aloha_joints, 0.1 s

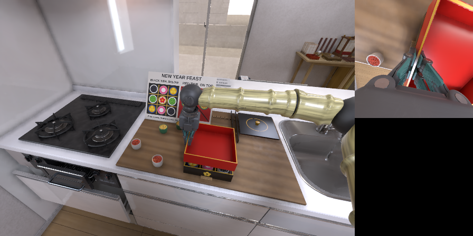R joints 96 29 84 110 94 86 86, 656 24 125, 0 0 -100, -9 -100 0, 4. Torso joints 642. Base. Camera 136 11 653, 78 10 -61, 13 -99 0
[1.684, 0.508, 1.473, 1.918, 1.647, 1.494, 1.496, 0.04, 0.642, 0.000, 0.000, 0.000]

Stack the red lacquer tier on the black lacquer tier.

[1.684, 0.499, 1.462, 1.915, 1.639, 1.499, 1.500, 0.00, 0.642, 0.000, 0.000, 0.000]
